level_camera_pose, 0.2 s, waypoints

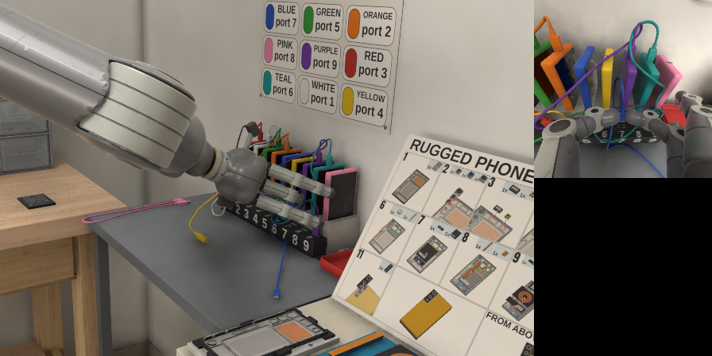R 63 378 1139, 79 44 44, 52 -9 -85, 7, tips 0 -17 159, 30 95 176, 0 13 160, -30 95 176. Base. Camera 473, 1 29 96, 100 -4 0
R516594535579544544552491415007t500500500i500500500m500500500r500500500 B500500500

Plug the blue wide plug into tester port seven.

R516597534578541548556491418000t500516489m500476483
